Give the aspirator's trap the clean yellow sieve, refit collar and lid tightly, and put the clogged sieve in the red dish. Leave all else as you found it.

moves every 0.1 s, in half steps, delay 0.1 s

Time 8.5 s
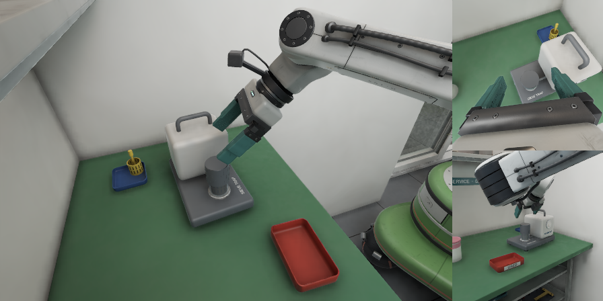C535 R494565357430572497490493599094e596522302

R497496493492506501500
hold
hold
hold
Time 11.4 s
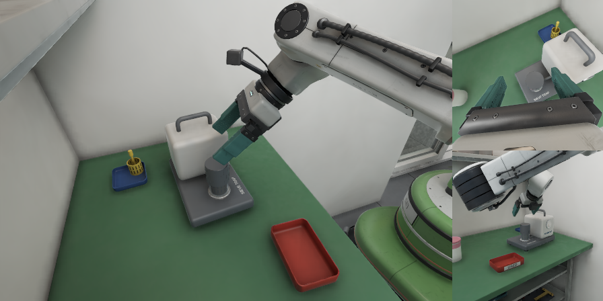C535 R494565355429571496495500600094e585527291

R539498455500492500500 B513497483
R535500456500492500500 B512497484
R532500462500494500500 B510498485
R529498467500494500500 B509498487
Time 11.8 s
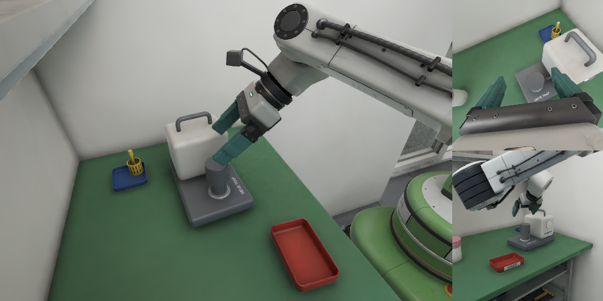C535 R493565355429571496494500600094e584526290

R524498470500494500500 B508498489
R520500476 B507498491
R518500481500498500500 B506499492
R513500485499498498500 B504499494
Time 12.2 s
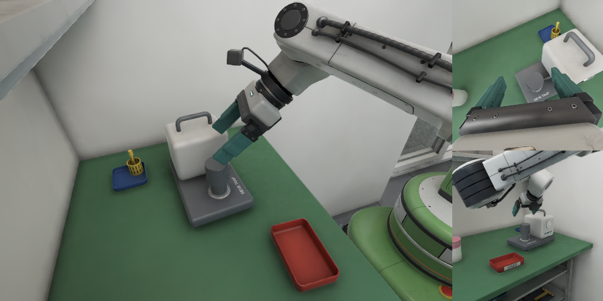C535 R494565356429570496494500600094e584525290

R507500490 B503499496
R505498496500498500500
hold
hold
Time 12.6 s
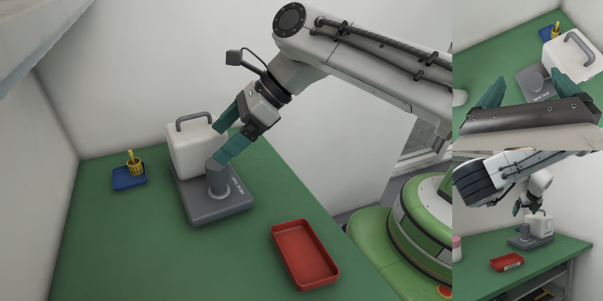C535 R493565356430571496494500600094e584525291

hold
R496504502501500487478
R493508505502500471500
R492510506502500464500
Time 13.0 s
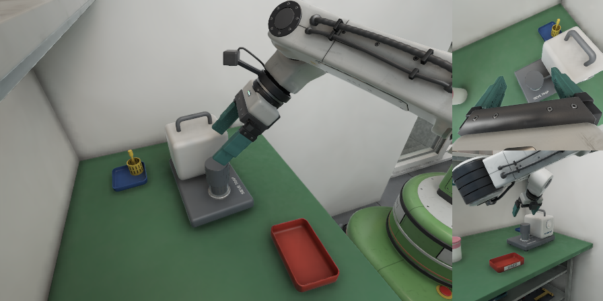C535 R493565356434575496494500600094e582524291

R493510505502500464500
R493510505502500464500
R493512505504500463500
R496512506504500463500
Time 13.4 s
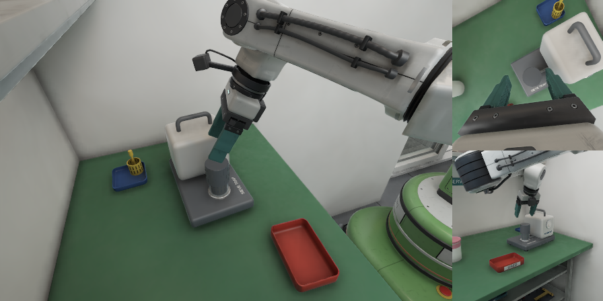C535 R492568357456590497494500600072e570518293

R496512506502500464500
R498514505502500464500
R499514503502500464500
R503514501502500464500
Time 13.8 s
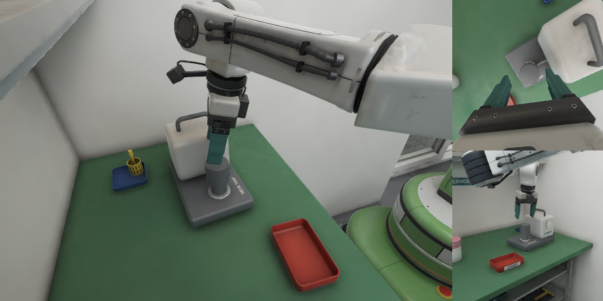C535 R491571358481598499494500600072e560515298

R505514502503500466500
R505510502501500478500
hold
hold
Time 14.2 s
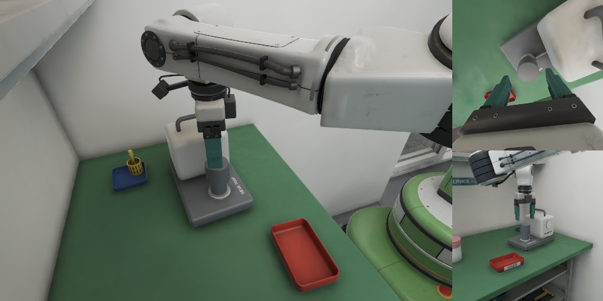C535 R492573358501600500494500600072e553514303

hold
R501518502
R501538502
R501550502
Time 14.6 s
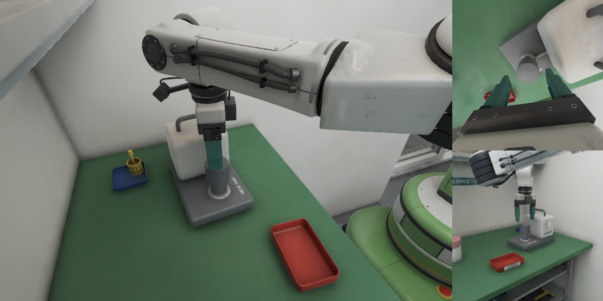C535 R492576359500600500494500600072e553515303

R500546500
R501544502
R500536500501500502472
R500522500
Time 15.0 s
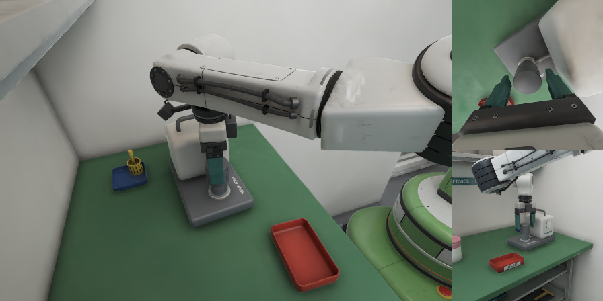C535 R492586359500600500494500600072e554521305

R502508499
hold
hold
hold
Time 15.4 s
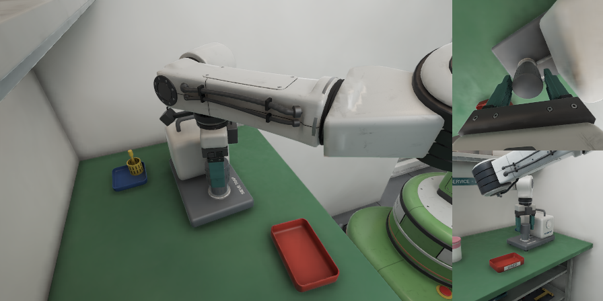C535 R492587359500600500494500600061e555522305

hold
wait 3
R500502500500496500490
R500506500500490500500
R500506500500478500500
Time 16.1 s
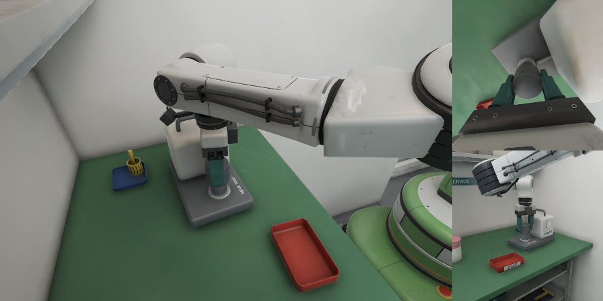C535 R492587359500600500494500600052e555522305

R500506500500466500500
R500502500500452500500
R500500500500444500500
R500500500500458500500
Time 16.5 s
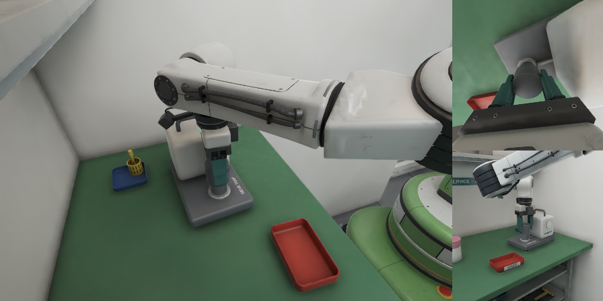C535 R492587359499600500470500595052e556524306

hold
R500500500500494500500
hold
hold
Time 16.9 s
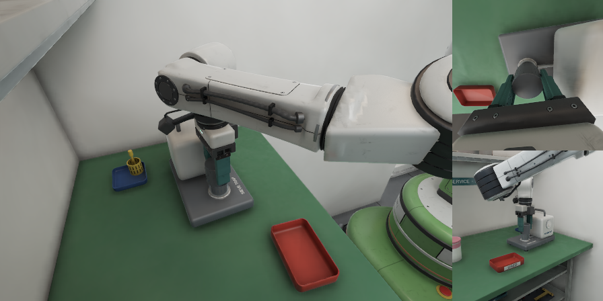C535 R492587359499600500458500591052e556525306

R500500500500472500500
R500498500500442500500e502510505
R500498500500416500500
R500498500500400500500
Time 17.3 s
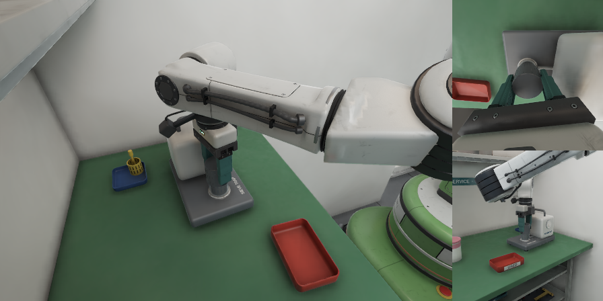C535 R492587359499600500441500581052e556526307

R500498500500392500500
R500498500500392500500
R500498500500392500500e506528515
R500498500500390500500
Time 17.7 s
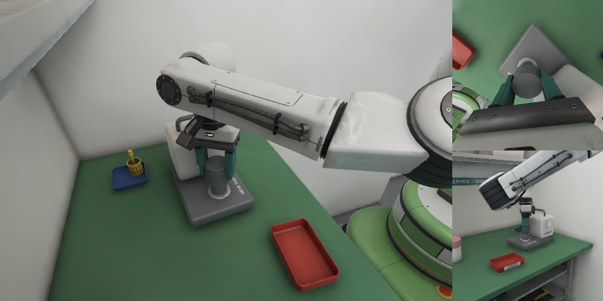C535 R492587359500600500400500510052e559534310

R500498500500390500500
R500498500502392499500
R500498500500392500500e506520513
R500498500500392500500e502508505
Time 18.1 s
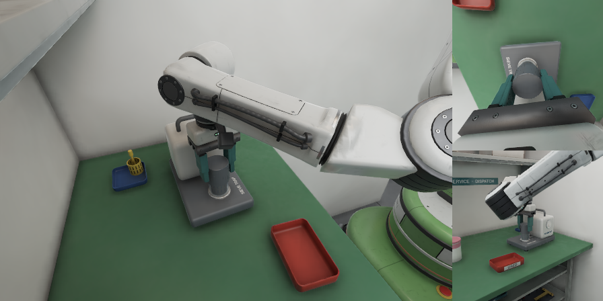C535 R492587359500600500417500444052e560540314

R500500500500390500500e499498498
R500500500500390500500e502500499
R500500500500390500500e502500499
R500500500500392500500e502500499
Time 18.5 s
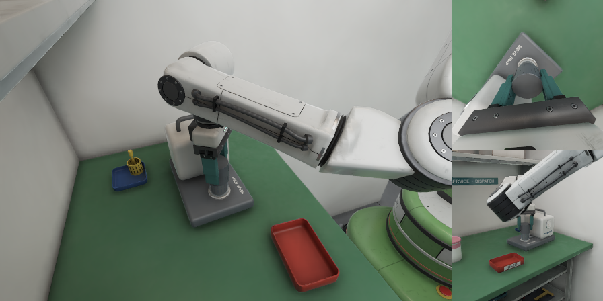C535 R492587359500600500481500402052e560540314

R500498500501392502500e503502501
R500498500501390502500e501500497
R500498500500390500500e502502499
R500498500500392500500e502500499
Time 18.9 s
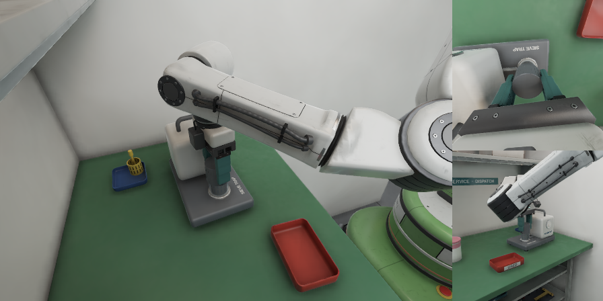C535 R492587359501600500556500417052e561540314

R500498500501392502500e502498499
R500498500500390500500e502502499
R500496500500390500500e499500498
R500496500498392501500e502506504
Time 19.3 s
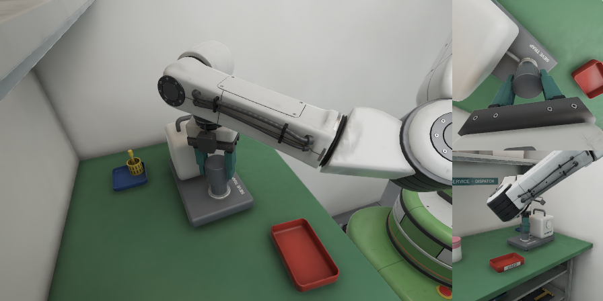C535 R492587359501600500598500480052e561540314

R500496500498392501500
R500496500500390500500e509530525
R500496500500390500500
R500496500500398500500
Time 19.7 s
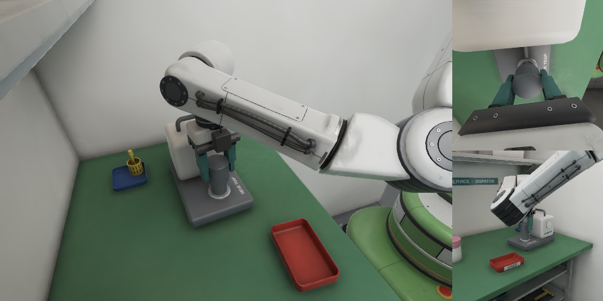C535 R492586359500600500583500555052e562544317

R500496500500434500500
hold
hold
hold
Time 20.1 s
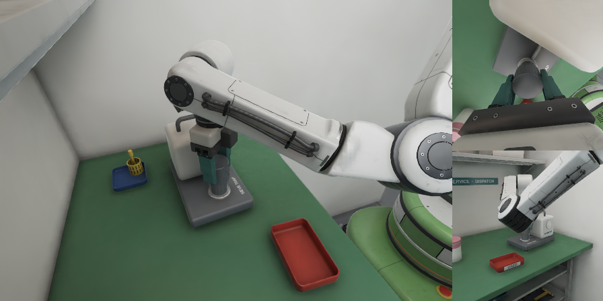C535 R492586359500600501548500588052e563549321

R500500500500500500500
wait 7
R500498500500504500510
R500496500500510500509
R500496500500520500500
R500496500500532500500
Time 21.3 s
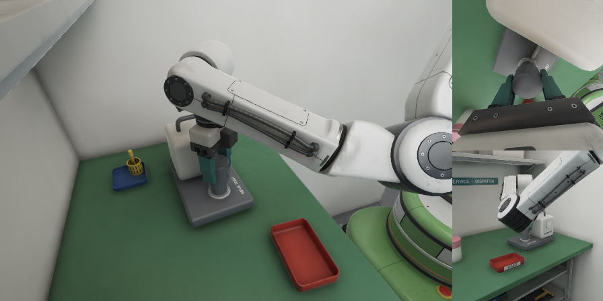C535 R492586359500600501552500585057e563549321

R500500500500562500500
R500500500500590500500e491470474
R500498500500606500500
R500498500500608500500e489462470
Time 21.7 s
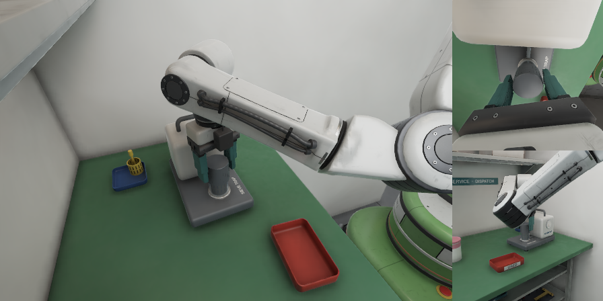C535 R492586359500600500587500550061e562545318

R501500502500608500500
R500500500500608500500
R500500500500608500500e490464478
R500500500500608500500
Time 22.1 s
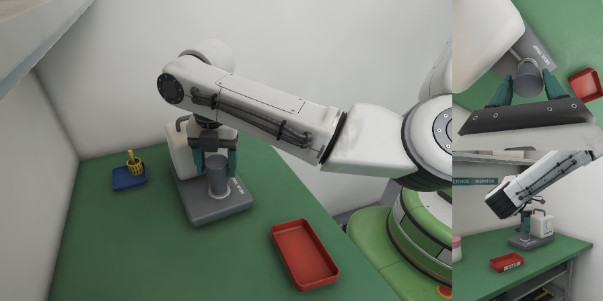C535 R492586359500600500597500474061e560538313

R500500500500608500500
R501498502500608500500e488466483
R500498500500608500500
R502500499500608500500
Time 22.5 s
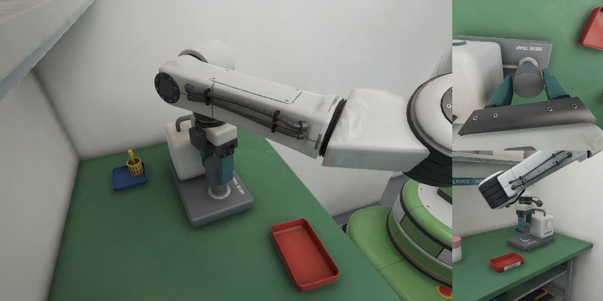C535 R492586359500600500551500414061e558531309

R502500499500608500500e490468487
R500498500500610500500
R500498500500610500500
R500500500500608500500e488470492
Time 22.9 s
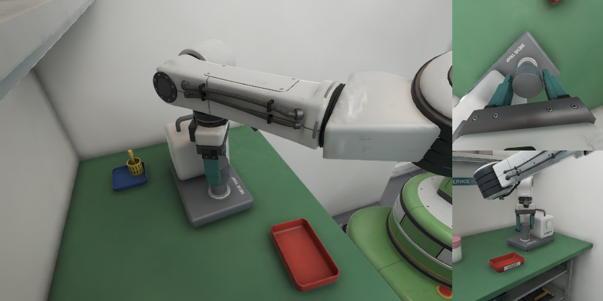C535 R492586359500600500465500406061e555523306

R500500500500608500500
R500500500500608500500
R501500502500608500500
R500498500500608500500e489470496
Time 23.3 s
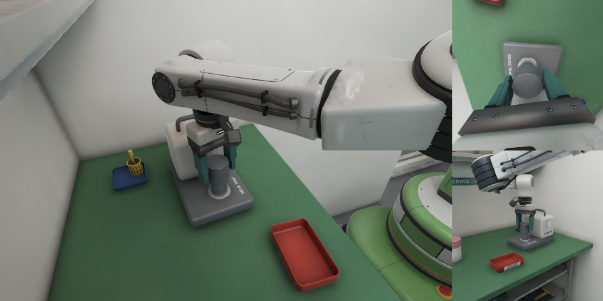C535 R492586359500600500414500449061e554519304

R500498500500608500500
R500500500500608500500
R500500500500608500500
R500498500500608500500e490476498
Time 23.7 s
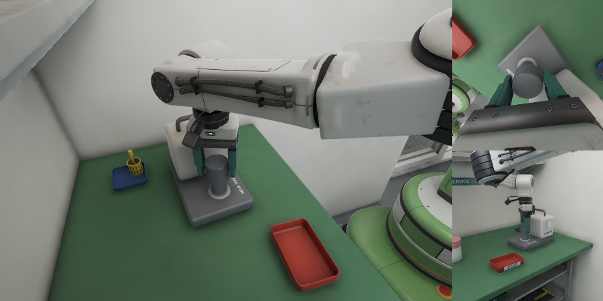C535 R492586359500600500403500524061e552514304

R500498500500610500500
R500500500500610500500
R501500502500608500500e495480498
R501500502500608500500
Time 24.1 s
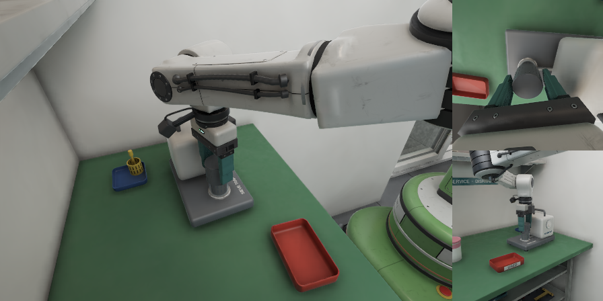C535 R492586359500600500448500586061e550510303

R500498500500608500500
R500500500500604500480e496484500
R502500499500582500500
R500500500500556500500
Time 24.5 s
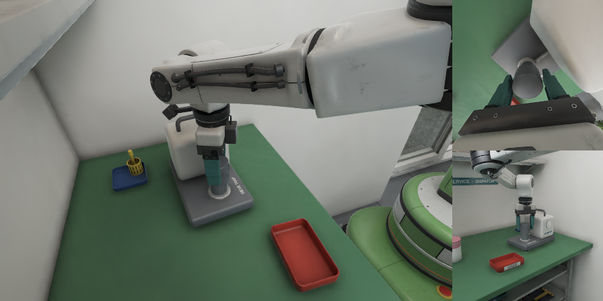C535 R492586359500600500521500598061e549506303

R500500500500528500500
R500500500500510500500
hold
hold
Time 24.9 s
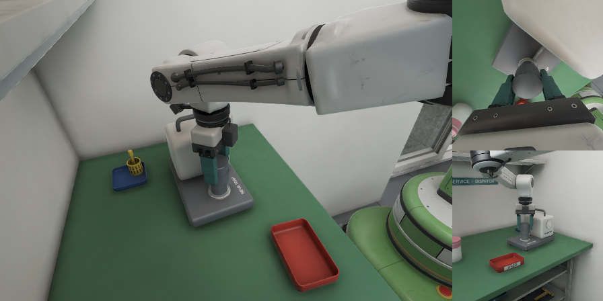C535 R492586359500600500538500592052e549505303

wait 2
R500500500500472500500
R500498500500442500500e502504499
R500498500500416500500
R500498500500400500500
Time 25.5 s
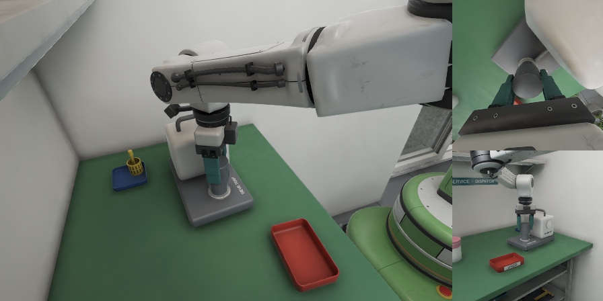C535 R492586359500600500512500599052e549506303

R500498500500390500500e506514499
R500498500500388500500
R500498500500388500500
R500498500500388500500e508518499
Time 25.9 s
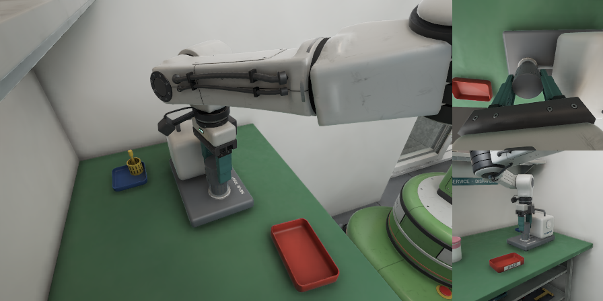C535 R492586359500600500439500579052e550509303

R500498500500388500500
R500498500500388500500
R500498500500388500500e507518501
R500498500500388500500
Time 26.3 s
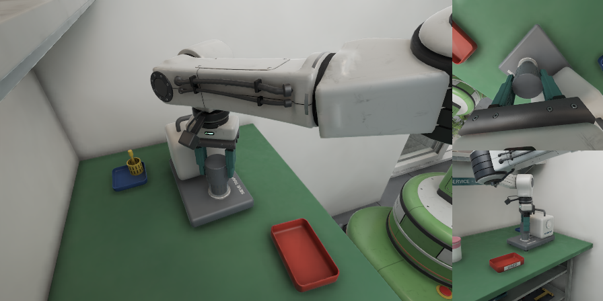C535 R492586359500600500401500511052e552513304

R500498500500388500500
R500498500500388500500
R500498500500390500500e509524505
R500498500500390500500
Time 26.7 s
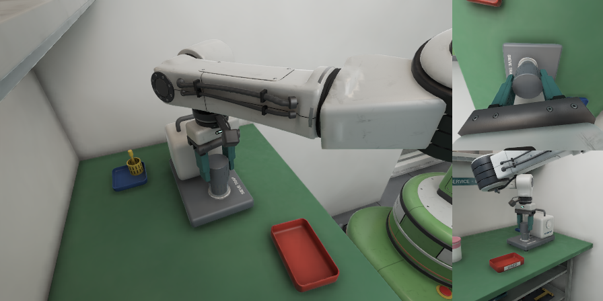C535 R492586359500600500423500436051e554518304

R500498500498388501500e507522506
R500498500500388500500
R500498500500388500500
R500496500500388500500e507528512
